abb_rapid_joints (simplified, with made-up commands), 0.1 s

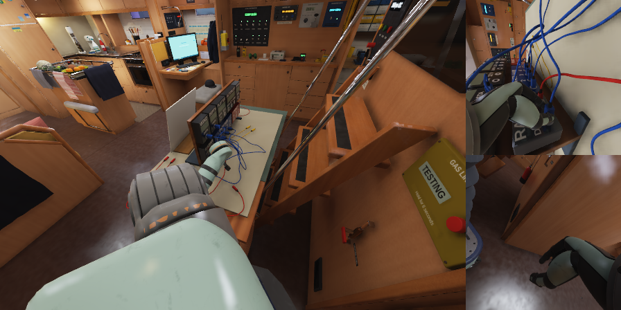R joints -27 31 -24 74 -17 1 40, 133 -340 586, 0 0 -100, 99 17 0, 13, tips 13 22 105, 13 57 105, 6 37 62. L joints -10 20 39 110 12 -91 21, 215 655 910, -44 49 -75, -75 -66 0, 2, tips 14 -30 104, 13 -51 105, 5 -38 53. Torso joints 327. Base. Head 62 42. Camera 55 73 1463, 32 66 -68, 88 -47 -4
T_ROB_R: MoveAbsJ [-27.3,30.6,-23.6,74.1,-17.1,1.5,39.9], v10, fine, tool0;
T_ROB_R: g_MoveTo 12.8;
T_ROB_R: Set_thumb [12.6,21.6,104.6];
T_ROB_R: Set_index [12.8,57.2,105.1];
T_ROB_R: Set_middle [5.7,36.7,61.8];
T_ROB_L: MoveAbsJ [-9.7,20.3,38.6,109.8,11.7,-90.8,21.0], v10, fine, tool0;
T_ROB_L: g_MoveTo 1.6;
T_ROB_L: Set_thumb [13.7,-30.0,104.3];
T_ROB_L: Set_index [13.2,-50.6,104.9];
T_ROB_L: Set_middle [5.5,-37.8,52.8];
Set_torso [327.2];
Set_base [0.0,0.0,0.0];
Set_head [62.1,41.9];

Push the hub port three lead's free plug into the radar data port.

T_ROB_R: MoveAbsJ [-27.5,30.5,-23.5,74.3,-17.1,1.4,39.8], v10, fine, tool0;
T_ROB_R: Set_thumb [12.5,20.9,104.6];
T_ROB_R: Set_index [12.5,57.3,105.6];
T_ROB_R: Set_middle [5.6,36.7,61.9];
T_ROB_L: MoveAbsJ [-10.7,20.8,39.3,109.3,12.2,-89.7,20.6], v40, fine, tool0;
T_ROB_L: g_MoveTo 0.0;
T_ROB_L: Set_thumb [17.9,-65.4,83.2];
T_ROB_L: Set_index [20.5,-15.6,83.0];
T_ROB_L: Set_middle [5.5,-37.8,52.7];
Set_base [0.0,0.1,0.0];
